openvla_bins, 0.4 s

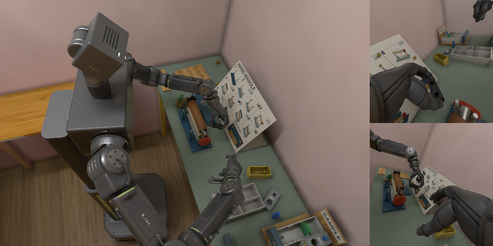R 169 181 1033, -17 15 97, 49 -84 22, 67, tips 13 0 105, 20 79 106, 5 79 106, -8 34 55, -18 33 50. L 168 9 1239, -15 83 54, -95 -27 14, 44, tips 13 -8 104, 20 -65 105, 5 -65 105, -9 -36 47, -18 -35 43. Base. Camera 2050, 3 -55 -83

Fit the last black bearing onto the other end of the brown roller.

128 128 128 128 128 128 212 128 128 128 128 128 128 128 128 128 128 128 128 128 128 128 112 117 104 130 97 82 94 128 128 128 128 128 128 128 128 128 128 128 128 128 128 128 128 128 128
